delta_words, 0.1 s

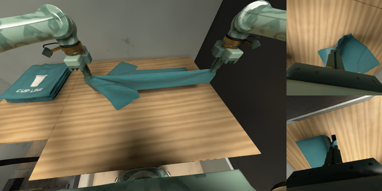R 355 304 405, -1 100 1, 7 1 -100, 3. L -261 305 355, 0 100 0, -9 0 100, 4. Base. Head -5 52. Camera 484, 0 79 62, 100 0 0

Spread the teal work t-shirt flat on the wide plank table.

R left 1 up 20 away 18 tipaway 0 close 1 L left 2 up 21 away 18 tipaway 0 close 1 B500500500 E501500
